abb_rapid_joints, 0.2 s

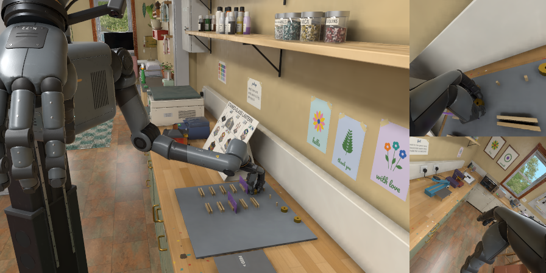R joints 61 114 -43 97 -100 91 -117, 479 -501 529, -1 0 -100, 50 -87 -1, 96, tips 17 -13 122, 29 106 123, 6 107 125, -18 107 121. L joints 8 12 -1 76 -23 -69 72, 542 422 26, 0 0 -100, -45 -89 0, 15, tips 17 -29 123, 25 -58 124, 6 -63 124, -13 -41 58. Torso joints 848. Base. Camera 740 -762 660, -31 89 -32, 94 33 0
T_ROB_R: MoveAbsJ [61.5,113.8,-43.2,97.3,-100.3,90.8,-117.2], vmax, fine, tool0;
T_ROB_R: g_MoveTo 96.0;
T_ROB_R: Set_thumb [16.9,-12.7,121.9];
T_ROB_R: Set_index [29.1,106.0,123.5];
T_ROB_R: Set_middle [5.6,107.0,124.6];
T_ROB_R: Set_ring [-18.0,106.8,121.1];
T_ROB_L: MoveAbsJ [7.7,11.9,-0.7,75.6,-23.1,-68.6,71.9], vmax, fine, tool0;
T_ROB_L: g_MoveTo 14.8;
T_ROB_L: Set_thumb [16.6,-29.3,123.0];
T_ROB_L: Set_index [24.5,-58.4,123.8];
T_ROB_L: Set_middle [5.6,-62.9,124.0];
T_ROB_L: Set_ring [-13.4,-41.4,58.2];
Set_torso [848.1];
Set_base [0.0,0.0,0.0];

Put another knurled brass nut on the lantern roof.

T_ROB_R: MoveAbsJ [61.4,114.1,-43.3,97.4,-100.0,90.6,-117.3], vmax, fine, tool0;
T_ROB_R: Set_thumb [16.8,-12.7,121.9];
T_ROB_L: MoveAbsJ [7.1,11.8,0.2,80.1,-22.7,-72.1,69.9], vmax, fine, tool0;
T_ROB_L: g_MoveTo 0.2;
T_ROB_L: Set_thumb [18.7,-50.5,116.1];
T_ROB_L: Set_index [23.7,-50.0,120.5];
T_ROB_L: Set_middle [5.6,-52.7,119.7];
T_ROB_L: Set_ring [-13.4,-42.4,56.2];
